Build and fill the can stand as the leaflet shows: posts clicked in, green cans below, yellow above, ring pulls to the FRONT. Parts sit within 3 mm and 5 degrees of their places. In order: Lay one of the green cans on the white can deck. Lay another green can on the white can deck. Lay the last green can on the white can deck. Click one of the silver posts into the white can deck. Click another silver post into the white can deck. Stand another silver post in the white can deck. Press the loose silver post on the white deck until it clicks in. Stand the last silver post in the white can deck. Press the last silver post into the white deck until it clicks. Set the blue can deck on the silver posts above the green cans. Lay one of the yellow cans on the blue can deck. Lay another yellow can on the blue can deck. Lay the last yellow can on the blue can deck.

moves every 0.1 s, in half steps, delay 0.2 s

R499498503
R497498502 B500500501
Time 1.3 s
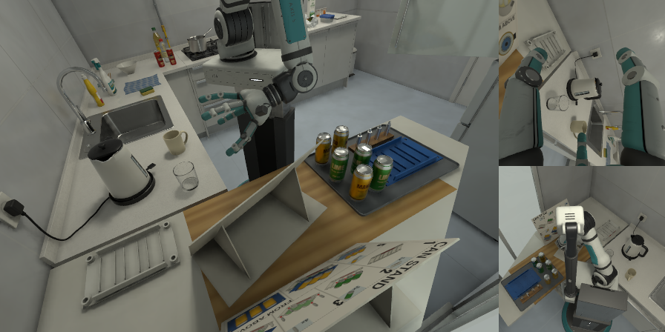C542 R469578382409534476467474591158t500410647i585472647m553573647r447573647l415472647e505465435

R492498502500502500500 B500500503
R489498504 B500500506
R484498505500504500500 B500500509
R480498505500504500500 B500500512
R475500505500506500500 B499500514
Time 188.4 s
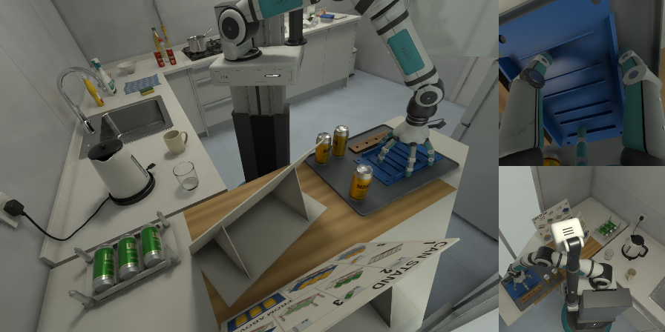C542 R622648410500600501426500433147t500419650i585473646m553572646r457560650l413472646e560511442

R497462502l512504504
R500440500i492502503
R498428501l512504504
R498408501
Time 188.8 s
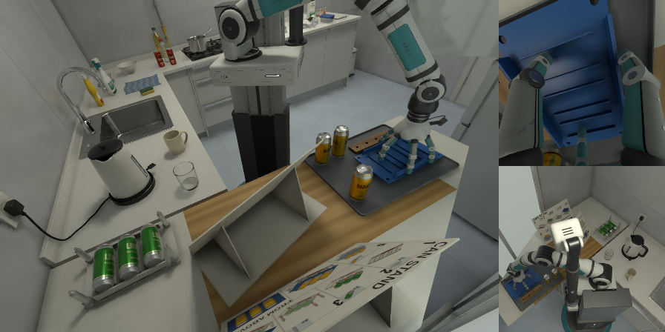C542 R622641410500600501426500433146t500419650i584473647m553571647r457560650l413472646e558506443

R494392501
R486384499
R477384497
R465390495
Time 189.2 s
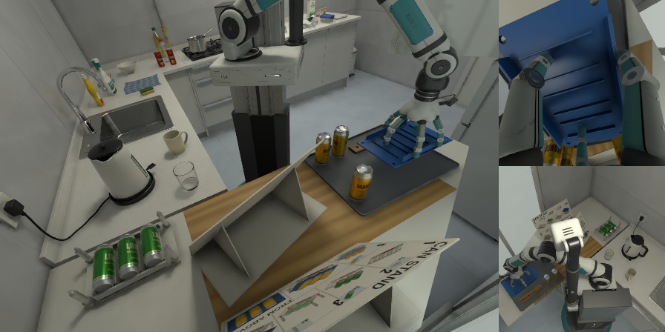C542 R621620410500600500426501433146t500419650i584473647m553571647r457560650l413472646e552491446

R452394494
R438402493
R425410491
R415422490
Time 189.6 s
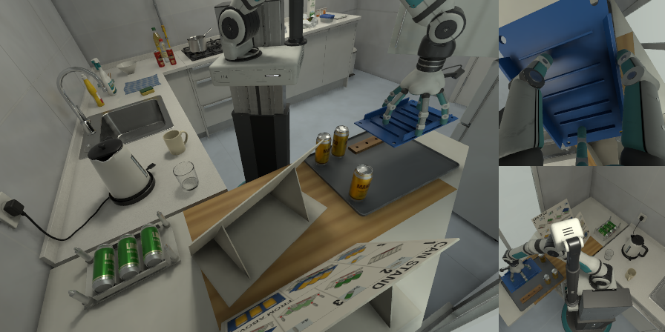C542 R612598408500600500426501433146t500419650i584473647m553571647r457560650l413472646e540475449

R409430487
R401440486499498503500
R398448484
R395456483
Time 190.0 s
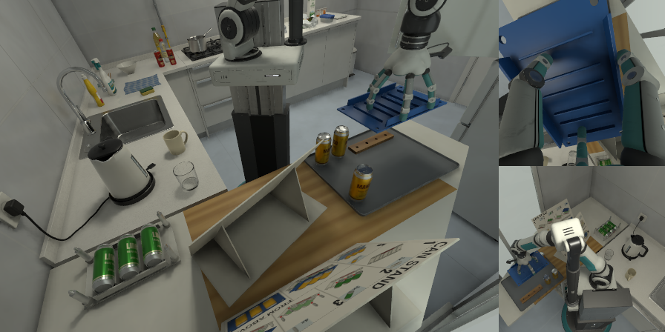C542 R593584405500600500426500432146t500419650i584473647m553571647r457560650l413472646e524462454

R392462482500500500500
R389468482
R388474480
R389480477
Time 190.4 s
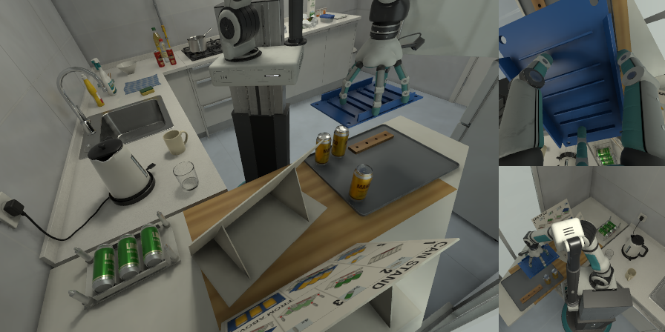C542 R567575401501600500427501432146t500419650i584473647m553571647r457560650l413472646e509454459

R388484476
R388488476
R387490474501498502500
R389494473
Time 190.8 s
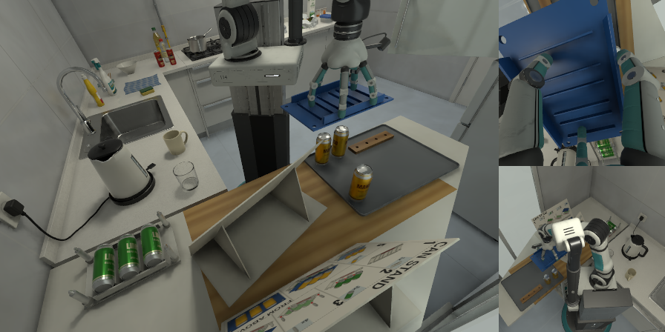C542 R546573396501600500427501432146t500419650i584473647m553571647r457560650l413472646e497450463

R388496471
R388500468
R388502468
R390506467
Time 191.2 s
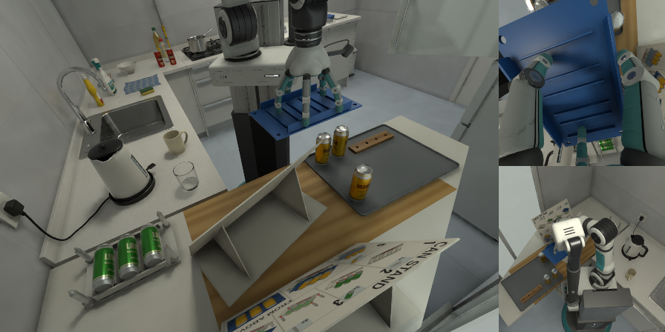C542 R523572389501600501427501431146t500419650i584473647m553571647r457560650l413472646e491449465

R391506465
R392510462
R391512460498498501500
R391514460
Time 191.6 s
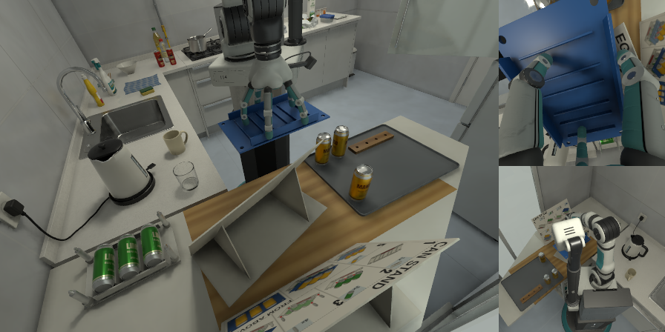C542 R500574382501600501427501431146t500419650i584473647m553571647r457560650l413472646e487450461

R392514459
R394518458
R396520457
R396522457
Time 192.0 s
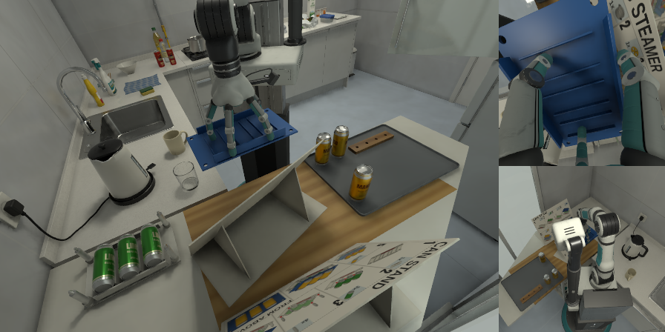C542 R477578373501600500428501431146t500419650i584473647m553571647r457560650l413472646e482452452

R397522456
R396524454
R398526453
R400528452498498501500
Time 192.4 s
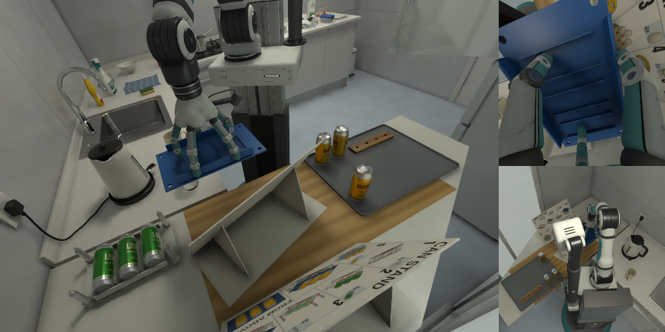C542 R456583363501600500428501431146t500419650i584473647m553571647r457560650l413472646e474458441

R400530452
R402532451
R404532452
R406534451
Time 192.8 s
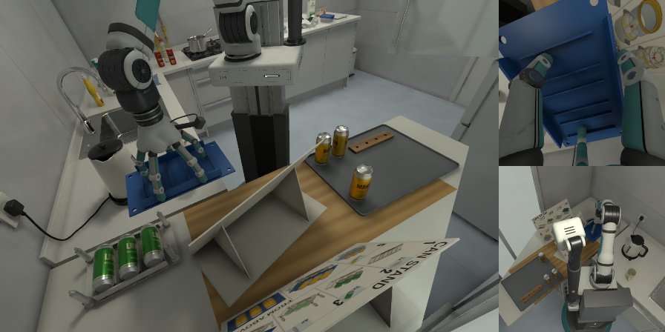C542 R434590352501600500429501430146t500419650i584473647m553571647r457560650l413472646e464468429

R406538451
R408542450
R410544451
R412548450
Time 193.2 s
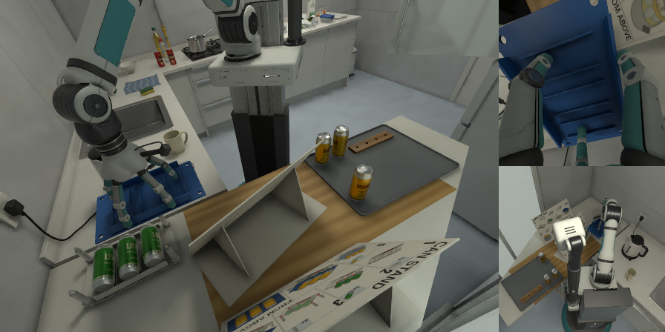C542 R414599341501600500429501430146t500419650i584473647m553571647r457560650l413472646e452482418

R416552452499498503500
R423558457
R435560462
R454554474
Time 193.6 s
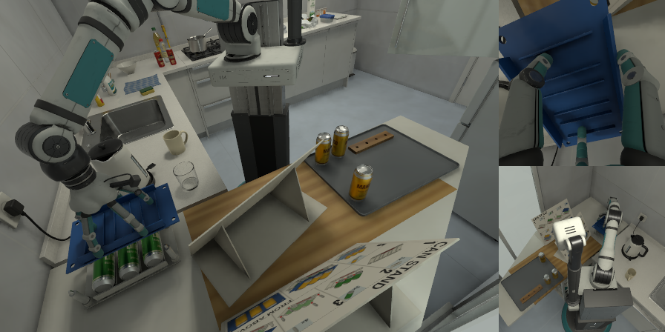C542 R396611330500600501429501429146t500419650i584473647m553571647r457560650l413472646e442504410

R473546486
R489528493
R498514497
R500502500498500501500
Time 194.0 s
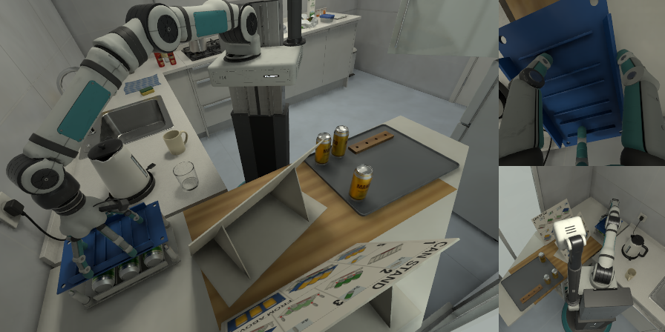C542 R389622326500600501429501429146t500419650i584473647m553571647r457560650l413472646e439521407

hold
hold
hold
hold
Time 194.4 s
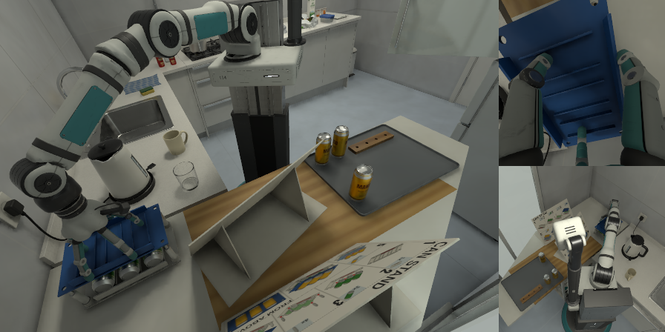C542 R389622326500600500429500429146t500419650i584473647m553571647r457560650l413472646e438521407

R504506500500502500500
R506514499
R507516500
R504512502
R502512503
R499512503
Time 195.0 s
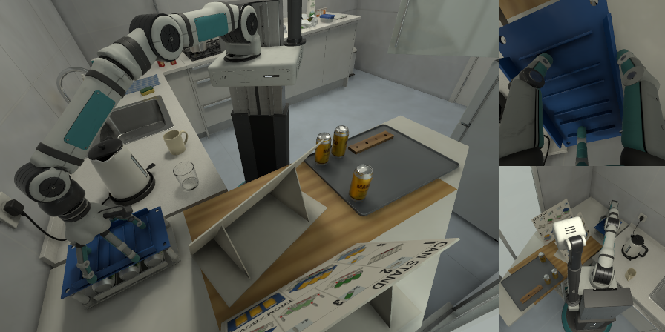C542 R390626325500600500429500430146t500419650i584473647m553571647r457560650l413472646e439524406

R501512502
R501506502
R501500502
hold
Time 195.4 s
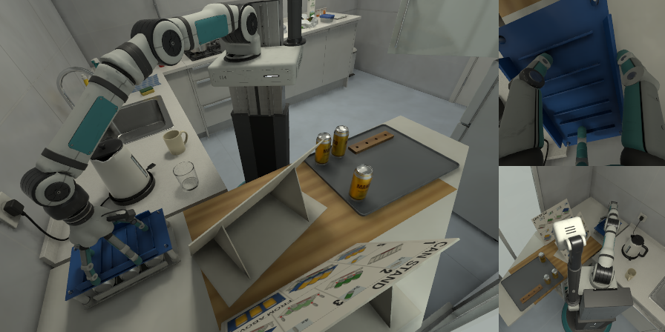C542 R390629325500600500429500430146t500419650i584474647m553571647r457560650l413472646e438527406

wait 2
R502498503
R505498504
hold
Rm495494502
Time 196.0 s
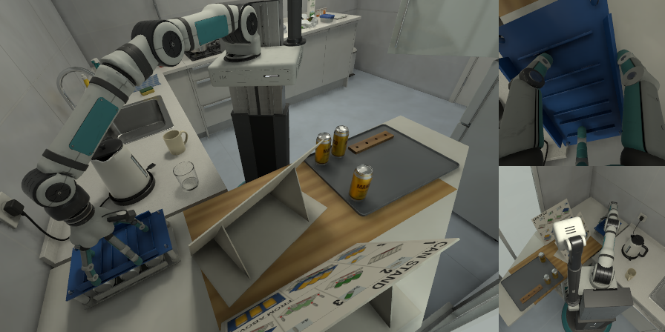C542 R390629325500600500429500430146t500419650i584474647m553571647r457560650l413472646e438526406

hold
R501498502500500500500i495500502l505501502
Rt500498499i501498499m496496502r498503500l504500501
Rt500495498i505497498m498499501r495507499l495498498
Rt500493498i519493489m500502500r492511498l487495493
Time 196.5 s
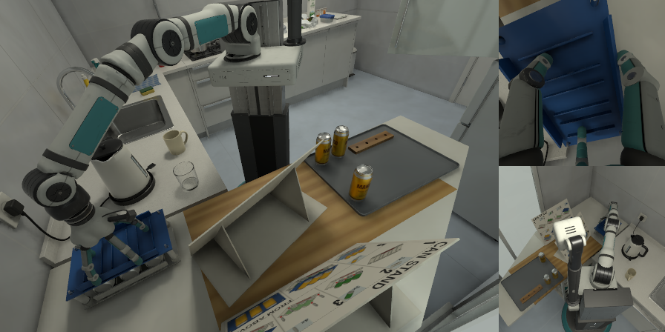C542 R390629325501600500429500430146t500418649i583474647m552570647r456560650l411472645e438527406

Rt500493498i521493488m501502500r492510497l478493486
Ri517494490
Ri512496492l487496490
Ri508497494
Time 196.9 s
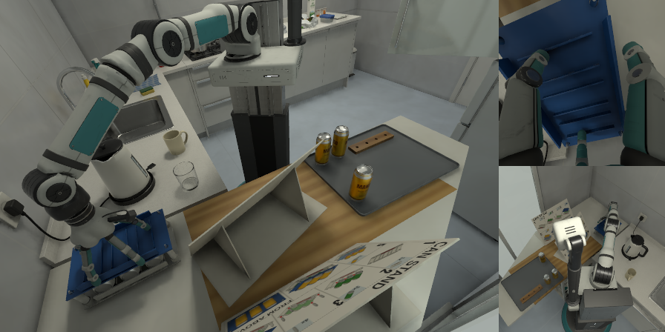C542 R390629325500600500429500430158t500411647i601467638m553573647r449571648l396466637e438526406

Ri507498494
R501492502
R503480498l498499498
R506464494t500503500m498498500r501499500
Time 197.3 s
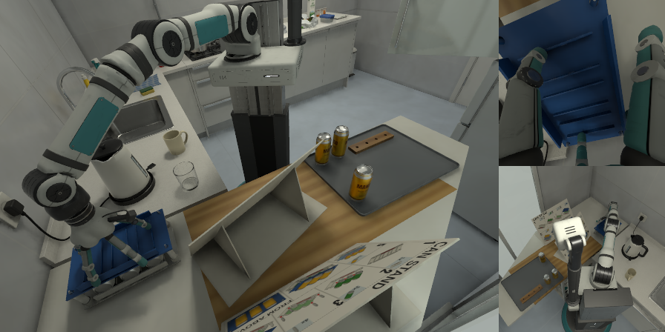C542 R390629325500600500429500430158t500410647i612464630m553573647r447572647l389464631e439526406

R507444496t500506500m496495500r503496500
R511426503t500509500m495493500r505493500
R526410508t500510499m494492499r506492499
R545404513500500496500t500509499m494492499r506492499
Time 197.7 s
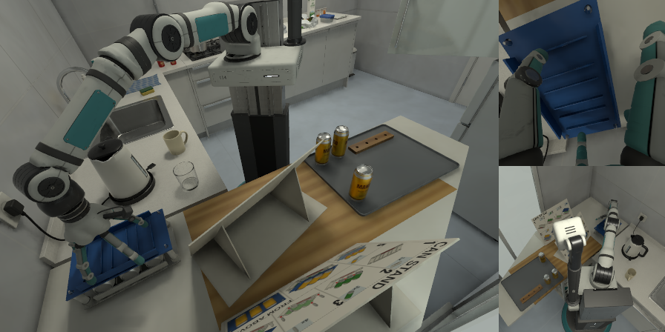C542 R391620324500600500429500430155t500414647i613463629m550569647r449569647l387464630e440519407

R561408517500498493500t500507500m494492500r506492500
R572416520503498489500t500506500m494492500r506492500
R581424519503498489500t500506500m497496500r503496500
R584430520504498486500t500506500m498497500r503496500
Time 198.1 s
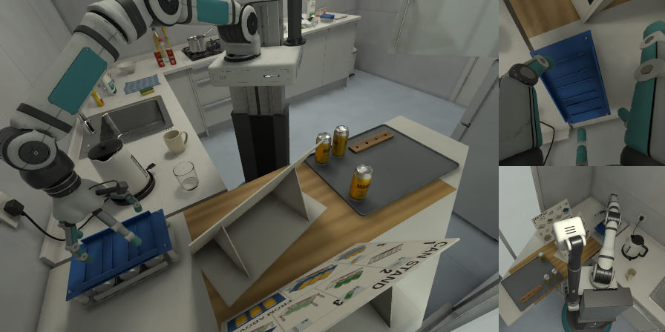C542 R401601326503600499429502429131t500425647i613463629m543559647r457559647l387463629e446499411

R589436522504498486500t500499500r501499500
R590440523505500488500t500500501i497501503m497495500r504495500l502500501
R593442524505502488500t500498500i499500500m499499500r501499500l500500499
R595446523506502487500t500503500i500500499m499499500r501499500
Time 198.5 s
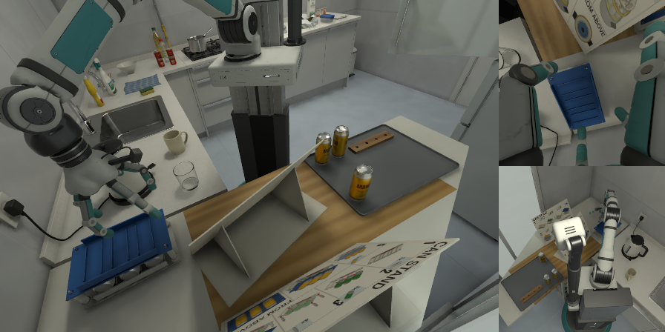C542 R420587331512599501430509429122t500429647i613463629m540555647r460555647l387463629e454484416

R597450522505502485500t500502500i501499499m499499500r501499500l497499497
R598454524505504485500t500506500i499500501m497496500r503496500l498499498
R599456525506506487500t500502500i501500500m500500499r500501500l496499496
R599458525507508489500t500502500m501501500r499501500
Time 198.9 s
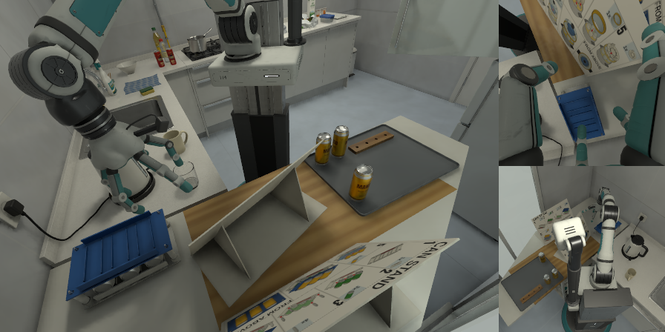C542 R441576335521598505430518430117t500431647i613463629m539553647r462553647l391464633e462474422

R600462524506510487500l497499498
R600464524506512487500
R601466526506514487500l496499496
R601470526507518489500l498499498
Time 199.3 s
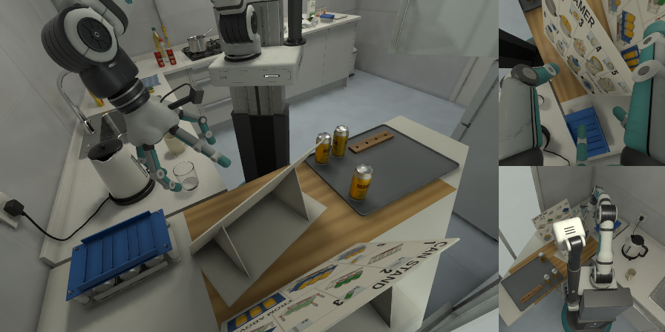C542 R463568340529595507428527436116t500434647i613463629m539553647r461553647l390464632e470467427

R602472528507520489500
R604474527506522487500
R603478525506524487500
R602482528506526487500
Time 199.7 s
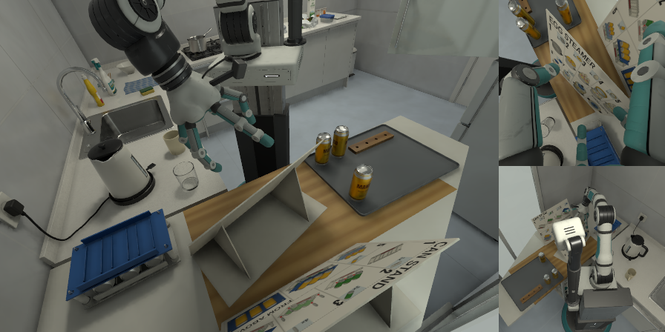C542 R488561346539592507422537450116t500434647i613463629m539553647r461553647l387463629e477461434

R604484527506528487500
R605488528506532487500
R605492528506534487500
R605496528505536485500
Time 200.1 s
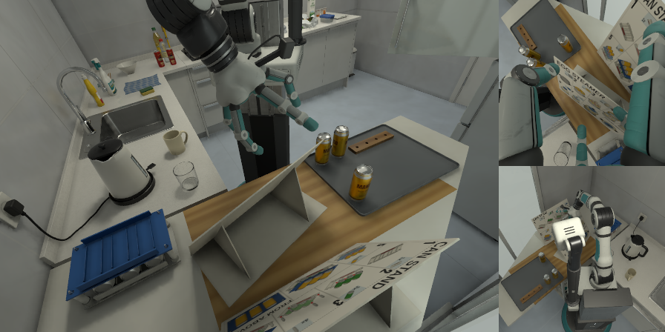C542 R511558351548588502417546469116t500434647i613463629m539553647r461553647l388463629e483457441

R605502528505538485500
R603508529505540485500
R602514528505542485500
R602522528504544486500
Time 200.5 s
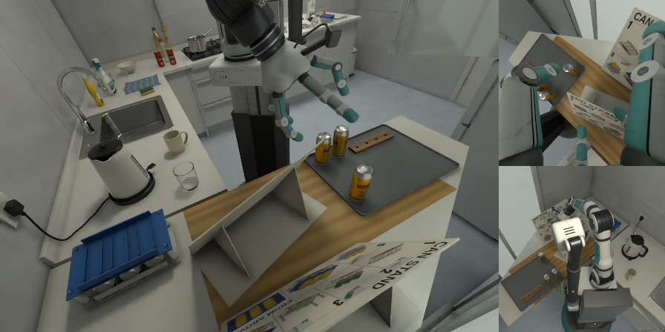C542 R532558356554584493416554492116t500434647i613463629m539553647r461553647l388463629e488454449

R602532528504544486500
R597538526502544487500
R583546523500540488500
R572552520500536488500
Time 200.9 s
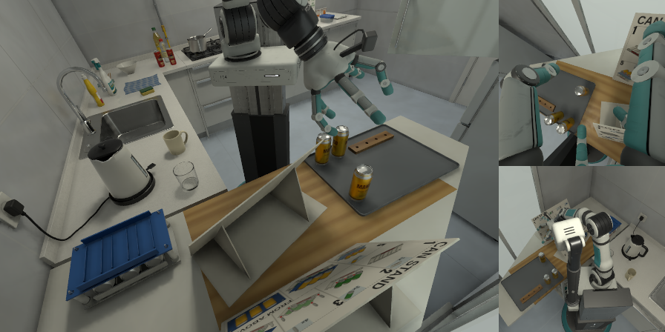C542 R554564361558579478424562520116t500434647i613463629m539553647r461553647l388463629e494453453

R555554519499528491500
R539552514500522493500
R531548509500518496500
R528552509500514496500
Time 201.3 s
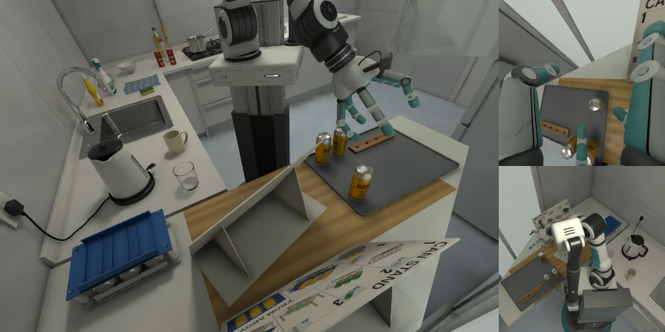C542 R568575365556575465435566538116t500434647i613463629m539553647r461553647l388463629e501455449

R527564510500510496500
R523576507499506498500
R515572505
R506558503
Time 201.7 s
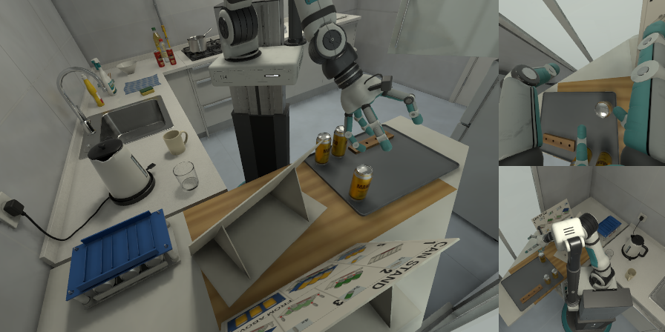C542 R575588366554574460441568544116t500434647i613463629m539553647r461553647l388463629e509461442

R501538502
R499520503
R499506503
hold
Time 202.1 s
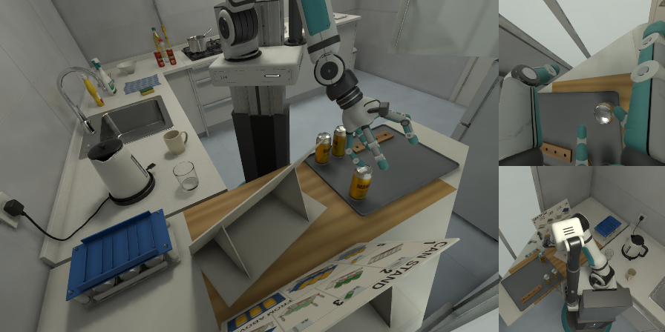C542 R577599366554574459441568544116t500434647i613463629m539553647r461553647l388463629e514466436

hold
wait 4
R495498503
hold
hold
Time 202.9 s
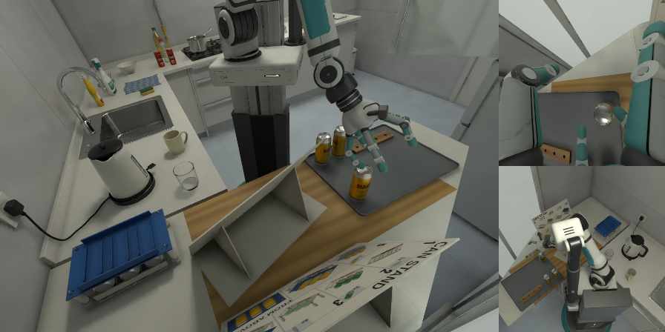C542 R576600367554574459441568544116t500434647i613463629m539553647r461553647l388463629e514466436

hold
R498520501
R497544499501502497500
R497556499
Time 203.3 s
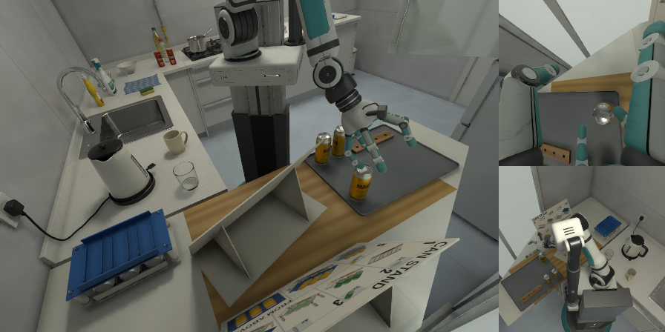C542 R576602367554573459441568544116t500434647i613463629m539553647r461553647l388463629e514467435

R498554501t500502500m499499500r501499500
R498548504t500501500m499500500r501500500
R498540504t500504500i499500501m498497500r502497500l501501501
R497528502t500501500i499500500m499499500r501499500l499500500
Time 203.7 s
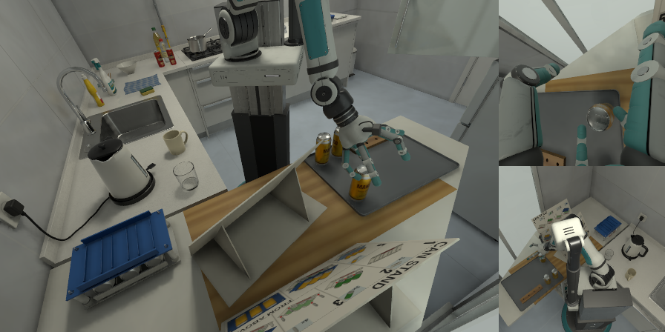C542 R576614366555573459442568545115t500435647i613463629m539553647r462553647l388463629e519475427

R498516501t500499500
Rt500502500m498498500r502497500l501500500
Rt500500499m499499500r501499500l501500500
Rt500504500i504499496m498497500r502497500l499500499
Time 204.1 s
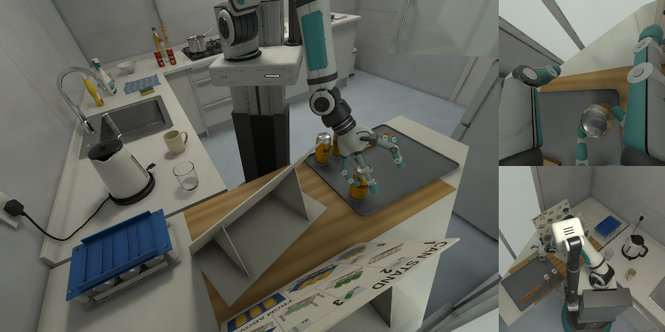C542 R576618366555573459442568545110t500436647i609465633m537551647r463551647l389464631e520478425

Rt500501500i504499496m499498500l497499497
Rt500505500i502499498m497495500r503495500l498500499
Rt500501500i504498496m499499500r500499500l497499497
Rt500501500m499499500r501498500
Rt500505500i503499497m497496500r504495500l500500499
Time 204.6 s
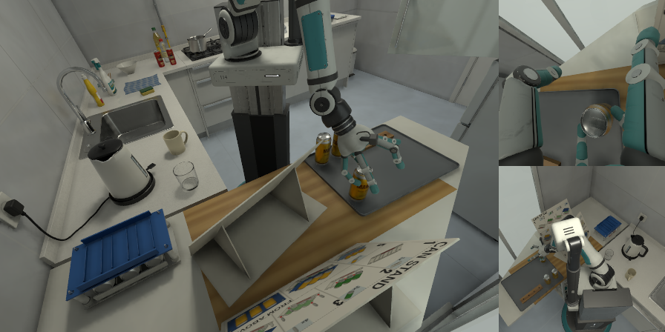C542 R576618366555573459442568545103t500440647i608465633m535548647r465548647l390464632e520478425

R498498504t500509499i499501501m495493499r506493499l506502505
Rt500509499i495502504m495493499r506493499
Rt500498500i504499496m501501500r499502500l497499498
Ri505498496m501503500r498504500
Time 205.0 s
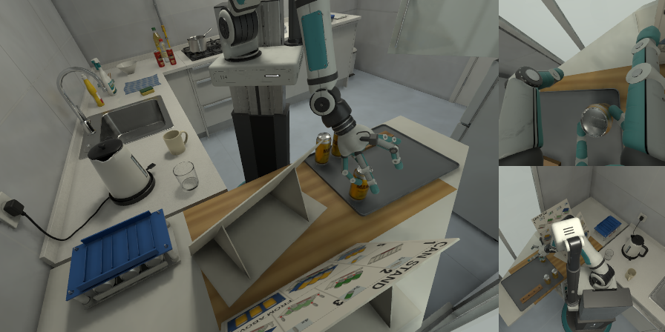C542 R576618366555573459442568545093t500446646i607465634m533545646r467544646l391465632e520478425

Rt500497501m499501501r500502501
Rm498500500
Rt500504500i504499496m497497500r501501500
Rt500502500i502500498m499498500r502499500
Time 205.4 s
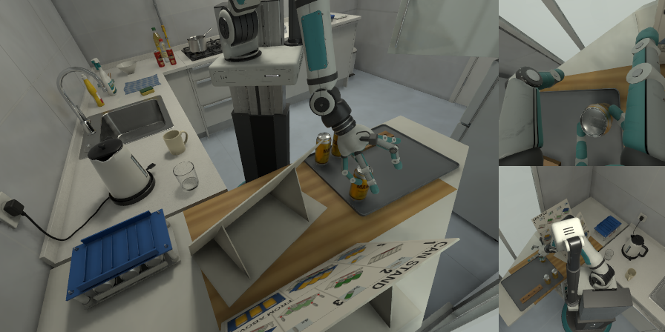C542 R576618366555573459442568545097t500444647i609464632m533546647r466546647l387463629e520478425

Rt500505499i499501501m497496499r504496499l502501502
Rt500508499i494502505m495494499r506493499l506502505
Rm495494499l508502507
Rt500498500i503499497m498499500r502499500l497499497
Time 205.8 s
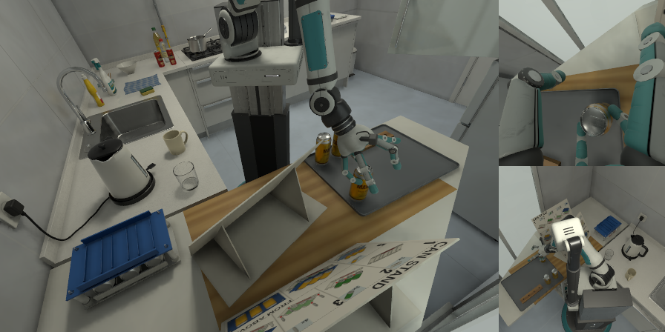C542 R576618366555573459442568545090t500450646i610465632m533543646r467544646l390464632e520478425

Rt500500501i505498496m498499500r502499500l494498494
Rt500497501i506498495m496498500r504498500
Rr505497500
Rt500499500m495497500l498499498
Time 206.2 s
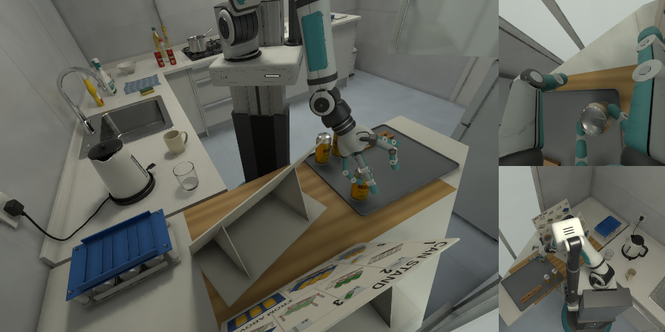C542 R576618366555573459442568545089t500451646i612464630m533543647r467543647l391465633e520478425

Rm494497500r506496500
Rm494496500
Rm493496500r507496499
Rm493496499l496499496
Rm492496499r508496499
R499488503
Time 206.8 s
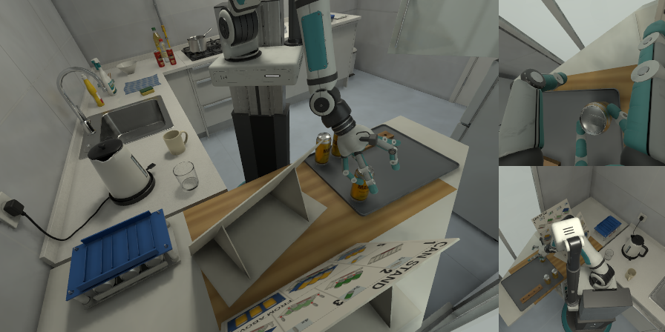C542 R576618366555573459442568545087t500450647i613463629m532542647r468542647l392465633e520478425

R499474503m491496498r509496498l498499498
R497458502l495499496
R497450502m490496498r510496498
R496448500r510496498l496499496
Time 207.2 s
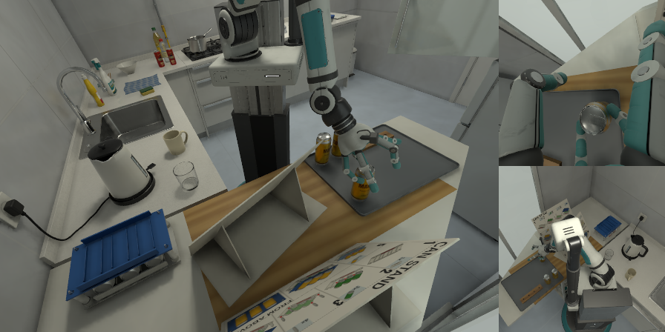C542 R576615366555573459442568545086t500450647i613463629m532541647r468541647l392465634e519475427

R496454500m489496498r511496498l497499497
R496464500l497499497
R498478501r511496498
R499488503m488496498r512496498
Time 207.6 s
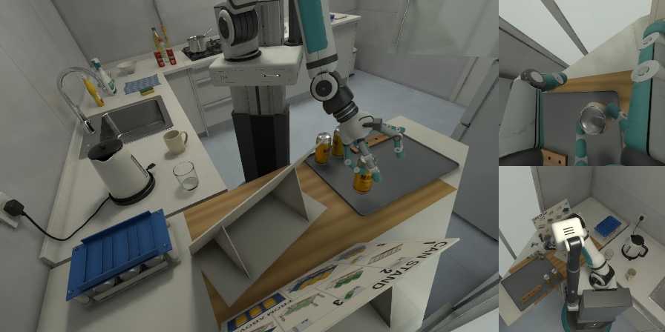C542 R576605366555573459442568545086t500450647i613463629m532541647r468540647l390465632e515469432

hold
Rm487496498r513496498
R498496504
Rm486496498r514496498
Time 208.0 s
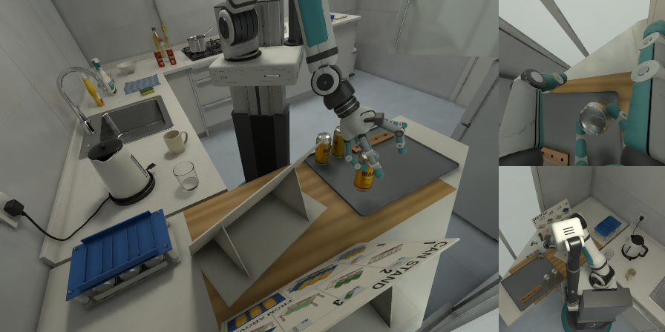C542 R576604366555573459442568545086t500450647i613463629m532541647r468540647l389464631e515468433

hold
R496482500r515496498
R491458496m485496498
R485432490
